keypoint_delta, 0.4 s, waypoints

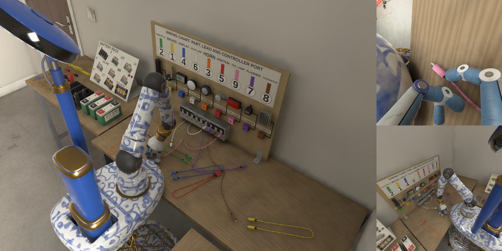R -215 1210 1098, -49 84 -22, 77 54 34, 29, tips 0 28 102, 17 10 132, -17 10 132. Base. Camera 1236, 0 66 75, 100 -1 0

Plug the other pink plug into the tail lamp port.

R497517499503503504496498500t500500499i500500500m500500500
